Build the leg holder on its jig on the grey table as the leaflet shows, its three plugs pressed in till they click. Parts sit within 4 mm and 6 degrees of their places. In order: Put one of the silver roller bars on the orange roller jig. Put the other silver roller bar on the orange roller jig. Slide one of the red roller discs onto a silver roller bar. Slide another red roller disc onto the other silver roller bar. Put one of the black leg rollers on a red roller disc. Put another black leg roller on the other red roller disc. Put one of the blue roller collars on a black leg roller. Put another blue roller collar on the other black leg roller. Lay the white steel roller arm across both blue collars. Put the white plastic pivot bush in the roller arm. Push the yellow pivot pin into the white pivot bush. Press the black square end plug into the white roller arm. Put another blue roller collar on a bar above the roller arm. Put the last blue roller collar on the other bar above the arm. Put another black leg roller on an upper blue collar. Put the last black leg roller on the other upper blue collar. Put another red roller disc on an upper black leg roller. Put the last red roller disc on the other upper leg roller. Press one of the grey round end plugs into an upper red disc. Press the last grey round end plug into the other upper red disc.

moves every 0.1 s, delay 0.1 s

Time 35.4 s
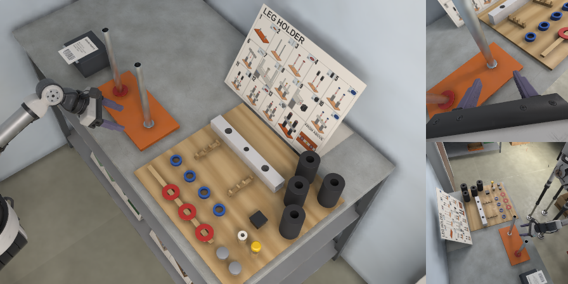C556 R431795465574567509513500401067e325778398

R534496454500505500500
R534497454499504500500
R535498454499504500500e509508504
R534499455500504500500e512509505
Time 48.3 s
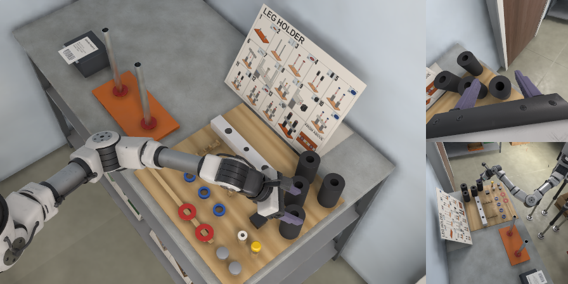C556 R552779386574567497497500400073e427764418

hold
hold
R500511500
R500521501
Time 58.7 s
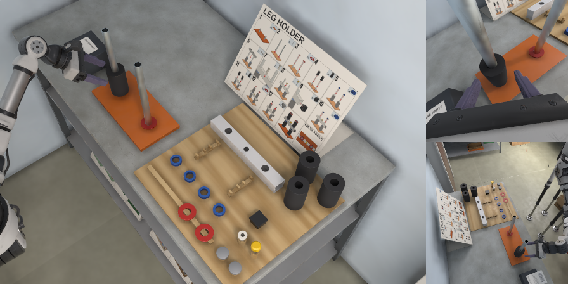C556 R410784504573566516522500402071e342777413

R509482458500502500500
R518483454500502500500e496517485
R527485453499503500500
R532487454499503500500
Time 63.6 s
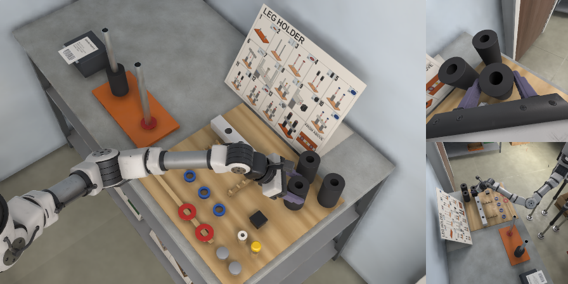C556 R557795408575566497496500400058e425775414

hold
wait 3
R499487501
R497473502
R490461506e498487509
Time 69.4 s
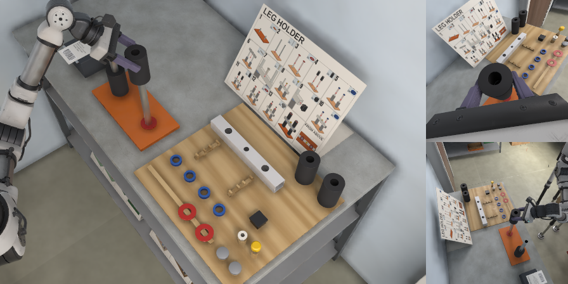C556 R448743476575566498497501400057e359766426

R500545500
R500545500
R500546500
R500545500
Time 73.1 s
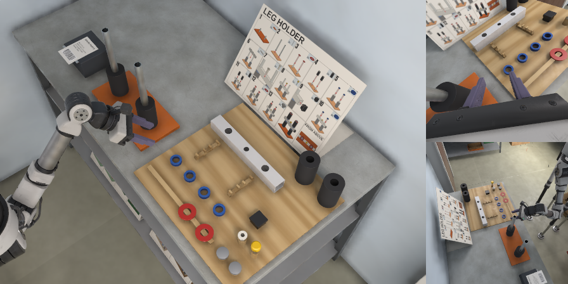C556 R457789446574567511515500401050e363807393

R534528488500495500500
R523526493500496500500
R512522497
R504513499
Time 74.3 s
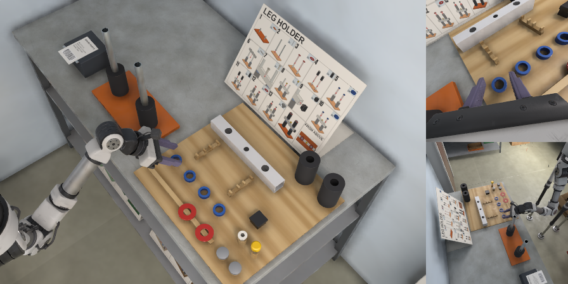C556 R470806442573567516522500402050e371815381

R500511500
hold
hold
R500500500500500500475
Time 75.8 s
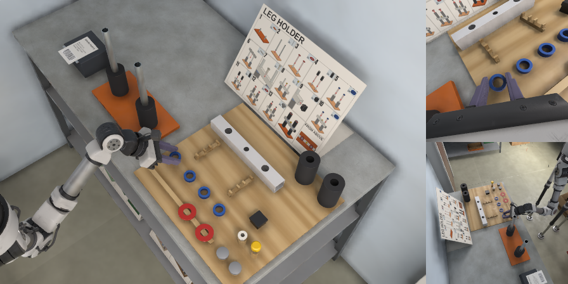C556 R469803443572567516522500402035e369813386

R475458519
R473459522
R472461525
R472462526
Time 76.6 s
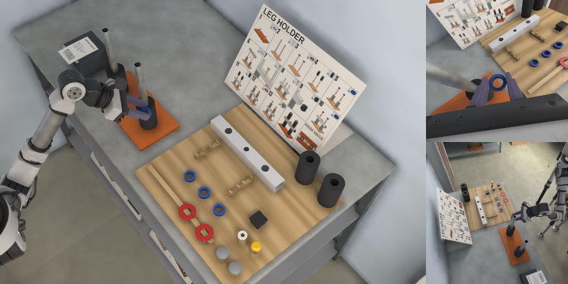C556 R447770463573567516522500402035e356790410

R476462531
R477462532501499500500
R478463533
R478464534
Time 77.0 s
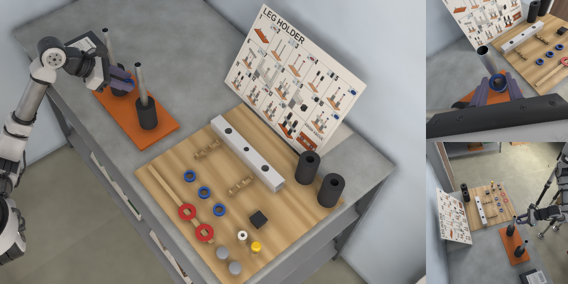C556 R436753476572567517522500403035e352775419

R479465537
R480467539
R480471541
R480477542e508466514
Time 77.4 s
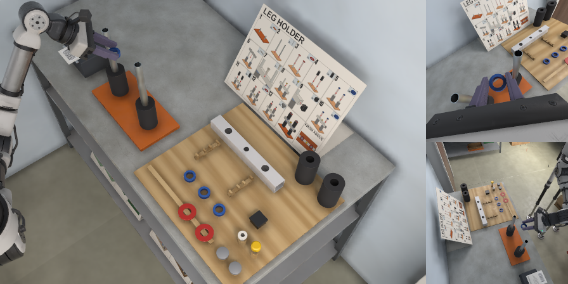C556 R427739492572567516522500402035e352759426

R482487540
R486497534
R490506523
R495512512
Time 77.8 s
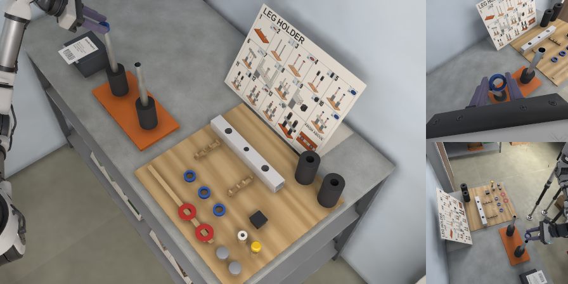C556 R420734507573567516522500402035e355749430

R499510505
hold
R500501500
hold
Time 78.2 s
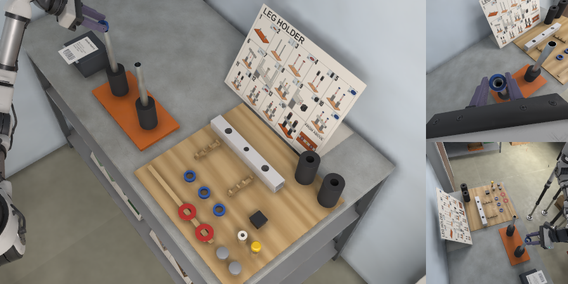C556 R420737509572567517523500403035e355750429

hold
R501500501
R502499501
R503499501
R502500501
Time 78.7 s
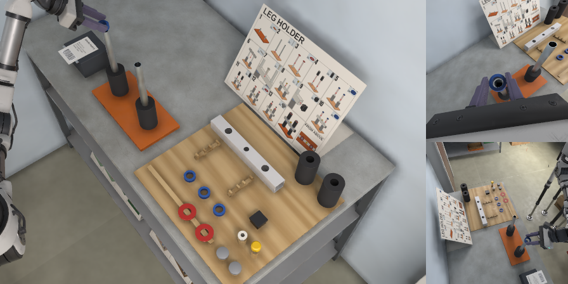C556 R420737510572567517523500403035e355750430

R501502501
R500504501
R500505500
R500505500
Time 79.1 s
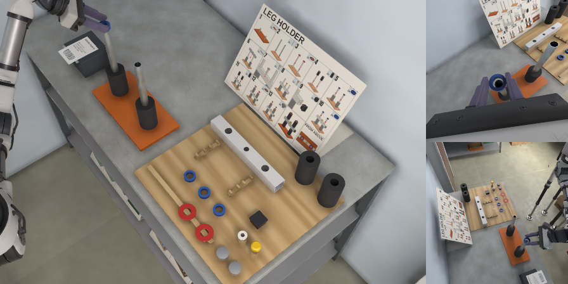C556 R421739510572567517523500403035e355751430

R500505500
R500505500
R500505500
R500505500
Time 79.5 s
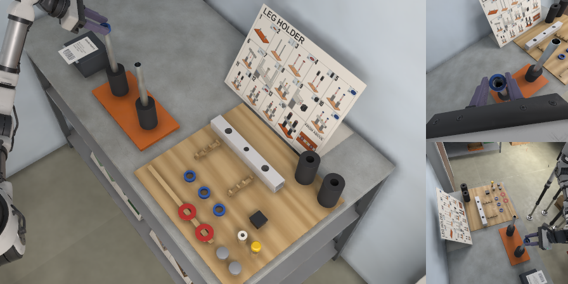C556 R421741510572567517523500403035e355752429

hold
hold
hold
R500513500
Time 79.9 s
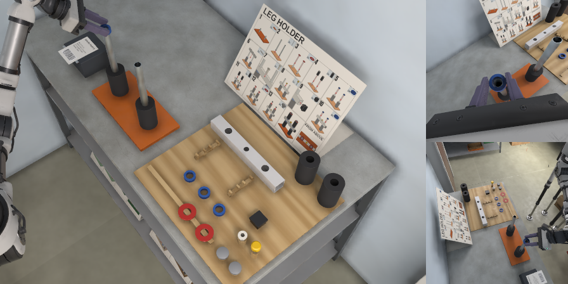C556 R421741510572567517523500403035e355753429

R501528500499500500500
R501541500
R500546500
R499549500
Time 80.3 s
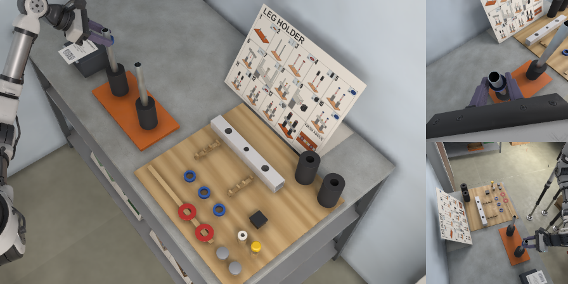C556 R421757510572567517523500403035e354762426

R500549500
R501547500
R500542500e504524489
R499530500
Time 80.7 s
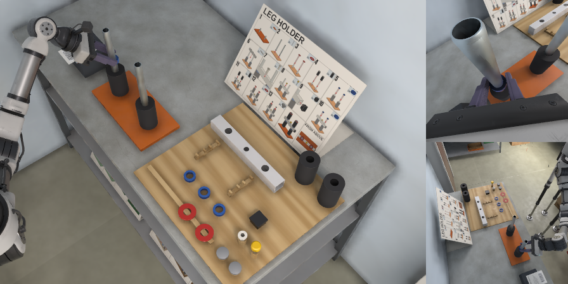C556 R421776510572567516522500403035e355773421

R500518500
R500508500
hold
hold
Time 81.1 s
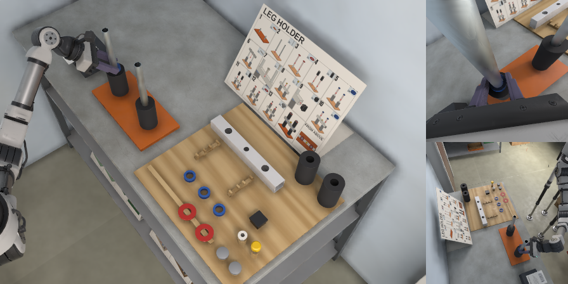C556 R421781510572567516523500403035e355776420

hold
R500500500500500500513
hold
hold
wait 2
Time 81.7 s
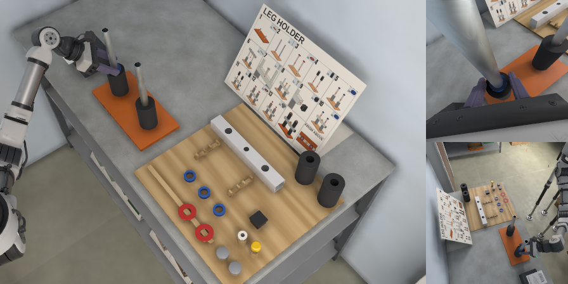C556 R421781510572567516523500403048e355776420

hold
R489492498
R479485494
R477483488
R483486481500502500500
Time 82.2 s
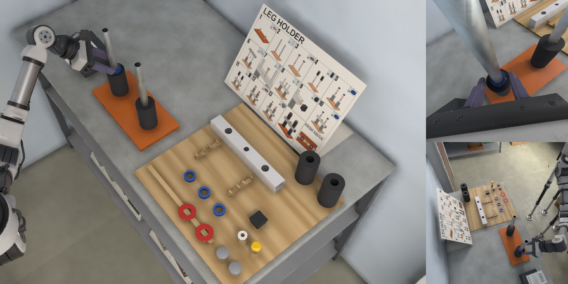C556 R415777508572567517523500403048e351775418

R494492470
R504497459500503500500
R516502452499504500500
R524505451499504500503
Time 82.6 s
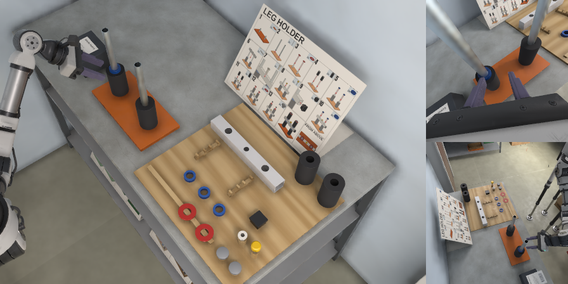C556 R414774494573567515520500402048e347783411

R531508451499504500500
R534509453500504500500
R537510455500504499500e515525483
R538511456500504500500e518524485
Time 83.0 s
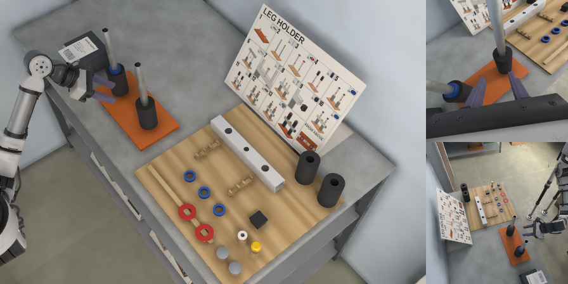C556 R427777474573567511515500401051e351794403

R540511458499504500500
R540512460499504500500
R541512461500504500500
R542512462500504500500
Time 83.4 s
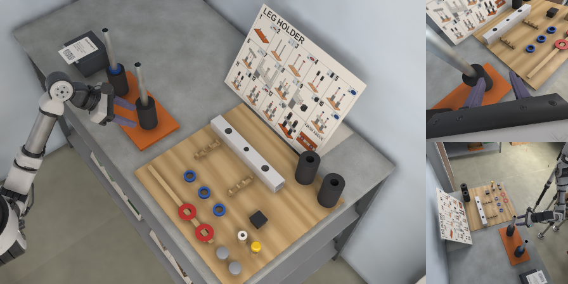C556 R444782456574567507510500400051e359802398

R543513464500504500500
R543514465500505500500
R544515466500505499500
R544517468500504499500
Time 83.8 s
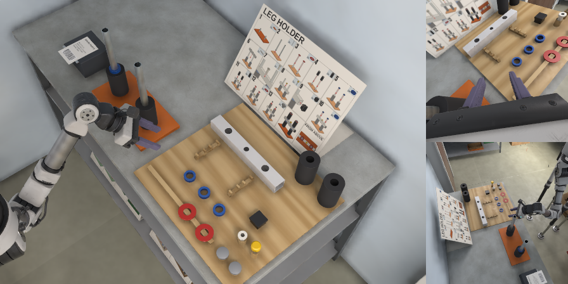C556 R462788441574567502503500400051e367807395

R542521471500504500500
R537524475500503500500
R525524483500502500500
R513521491500502500500
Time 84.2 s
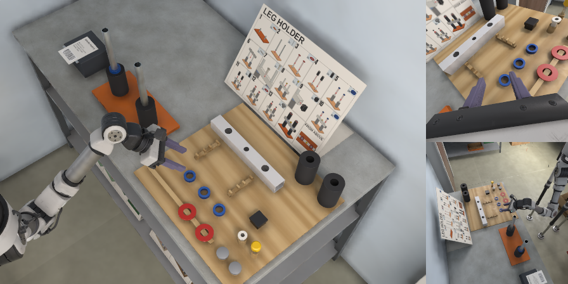C556 R479797429574567498498500400051e374811390

R505513497
hold
hold
hold
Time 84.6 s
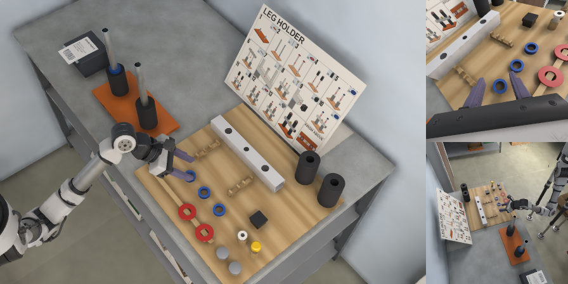C556 R481802428574567497497500400051e374812389

R500508500
R500516500
R500520500
R499518500
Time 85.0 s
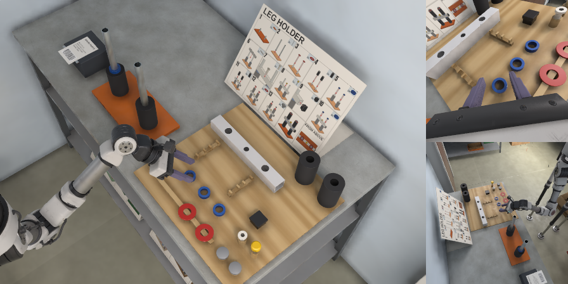C556 R481806428574567497497500400051e375814384

R499511500
hold
hold
R500500500500500500474
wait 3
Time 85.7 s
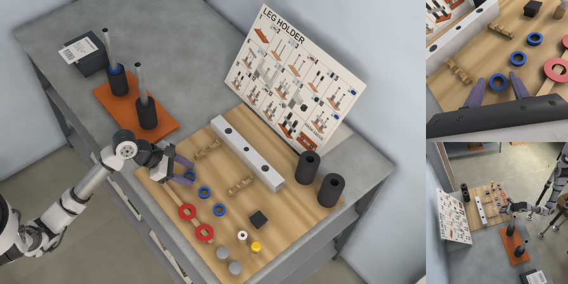C556 R481810428574567497497500400051e375815382

hold
hold
hold
hold
R500487501
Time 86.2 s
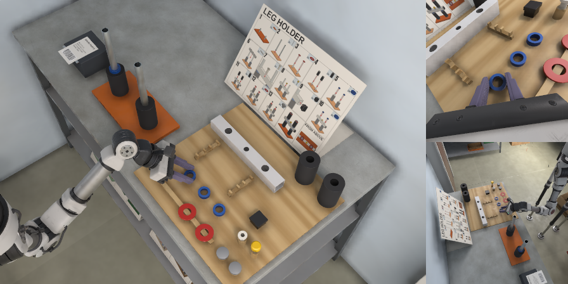C556 R481810428574567497497500400034e375815382

R498473503
R492461510
R487455517
R483452523
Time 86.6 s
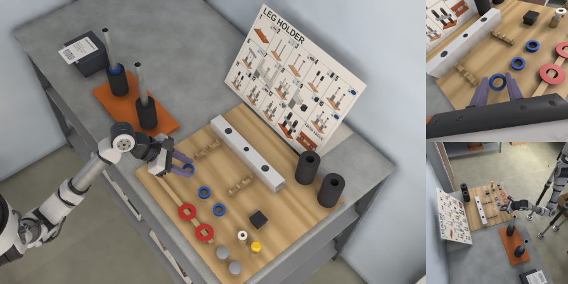C556 R479798431574567498497500400034e373808394

R482453525
R481453526
R481453526
R481453526
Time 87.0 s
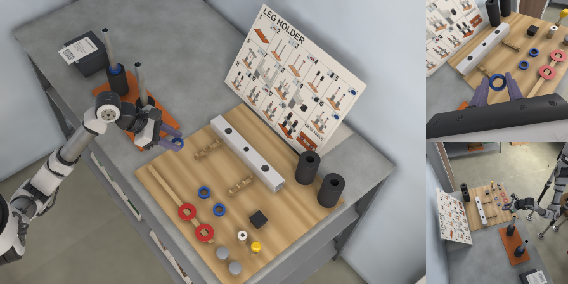C556 R471777442574567497497500400034e369795409

R481453526
R481454526
R481454526
R480454527
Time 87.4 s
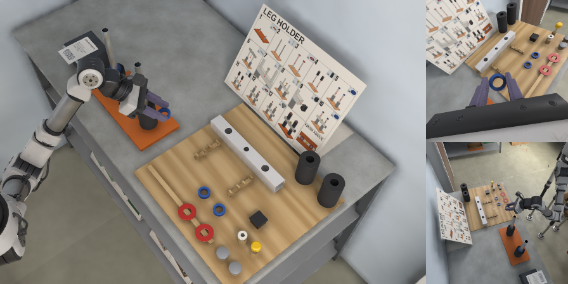C556 R463757453574567497496500400034e366780421

R480455528
R478459531
R477464532
R478476531
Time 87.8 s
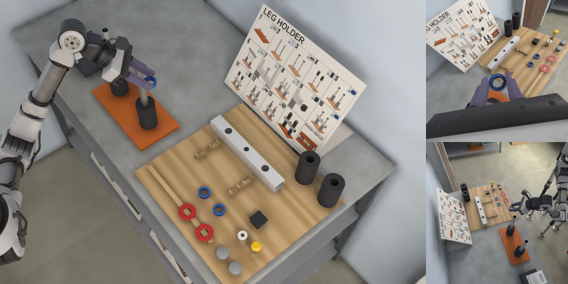C556 R454739465574567497496500400034e363764428

R481490527
R487503519e498498500
R492510512e500506498
R497509506
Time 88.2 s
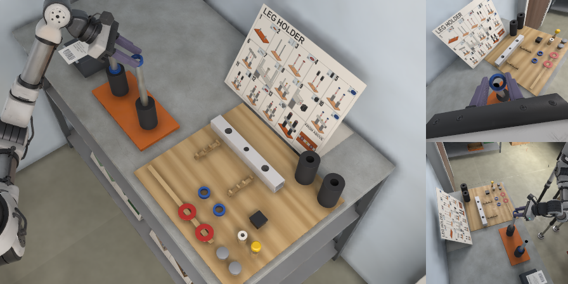C556 R447736475575567497496500400034e362762429

R499504502
hold
hold
hold
R502500501
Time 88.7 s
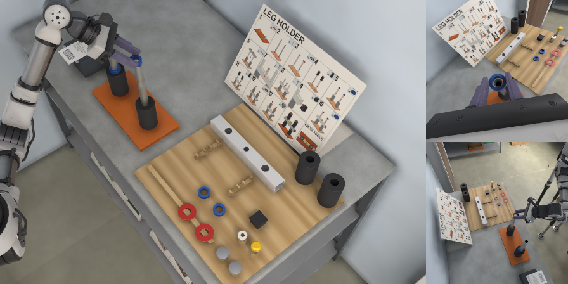C556 R446738476574567497497500400034e362762428

R503500501
R503502501
R501504500
R500506500
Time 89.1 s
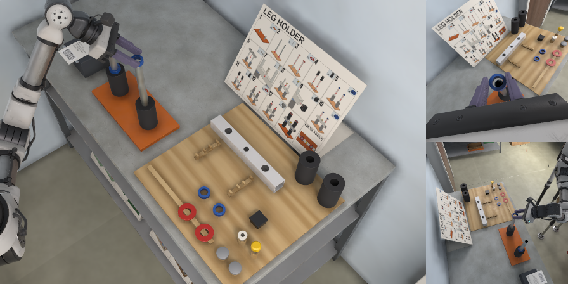C556 R447738476574567497497500400034e363763428

R500506500
R500506500
R500506500
hold
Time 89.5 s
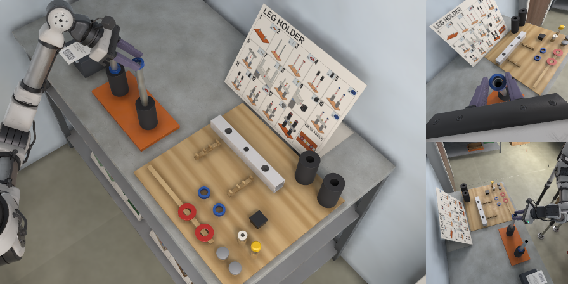C556 R447741476574567497497500400034e362764428

hold
hold
R500513500
R500528501
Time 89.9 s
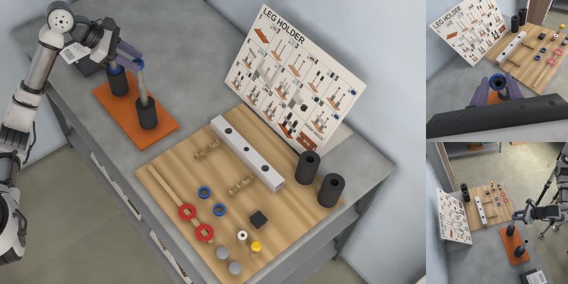C556 R447743476574567498497500400034e362766427

R500541501
R500546500
R500549500
R500549501
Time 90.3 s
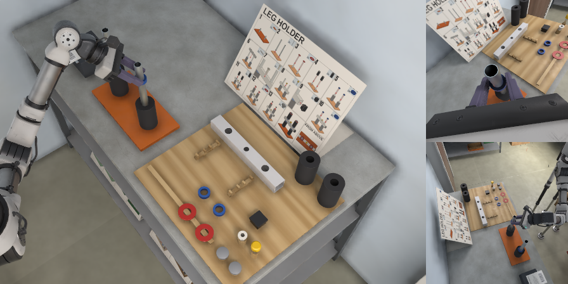C556 R447762476575567497497500400034e361778421

R500546500
R500541500
R500531500
R500519501
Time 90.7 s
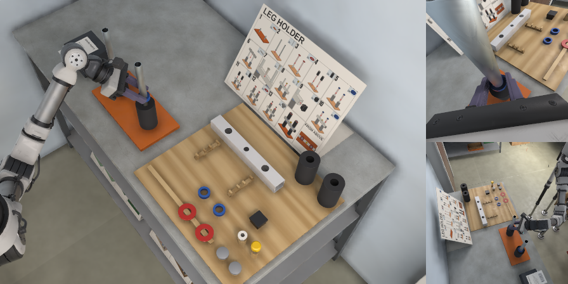C556 R447779476575567497496500400034e361787414

R500508501
hold
hold
R500500500500500500514
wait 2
